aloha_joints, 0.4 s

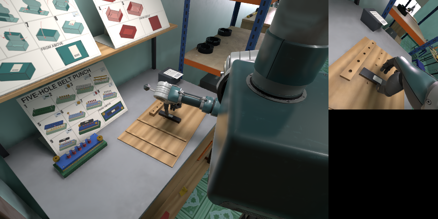R joints -15 34 13 106 -1 -102 98, 317 -486 56, 0 1 -100, -26 -97 -1, 40, tips 15 19 124, 24 75 125, 6 74 125, -10 40 66, -21 39 60. Torso joints 814. Base. Camera 141 265 736, 20 -73 -66, -96 -29 3
[-0.256, 0.599, 0.218, 1.844, -0.009, -1.786, 1.708, 0.42, 0.015, 0.019, 0.124, 0.024, 0.075, 0.125, 0.006, 0.074, 0.125, -0.010, 0.040, 0.066, -0.021, 0.039, 0.060, 0.814, 0.000, 0.000, 0.000]

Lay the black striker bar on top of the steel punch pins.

[-0.252, 0.599, 0.213, 1.837, -0.014, -1.781, 1.709, 0.42, 0.015, 0.019, 0.125, 0.024, 0.075, 0.125, 0.006, 0.074, 0.125, -0.010, 0.041, 0.066, -0.022, 0.039, 0.059, 0.814, 0.000, 0.000, 0.000]
